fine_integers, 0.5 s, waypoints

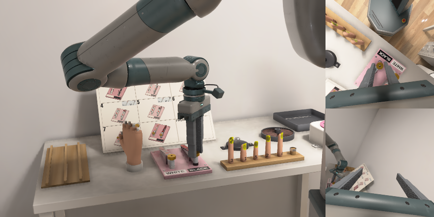R 546 -80 562, 35 94 -7, 87 -29 40, 128. L 382 340 57, 0 0 -100, -90 44 0, 34. Camera -738 311 498, 96 11 -26, 10 -99 -4
54590,-7984,56219,-13584,-14341,-16903,12800,38160,33983,5725,16669,-26626,22,3353

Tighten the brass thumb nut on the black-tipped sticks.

54579,-8011,56218,-13587,-14341,-16906,12800,38131,34025,5759,22037,-22340,10,0
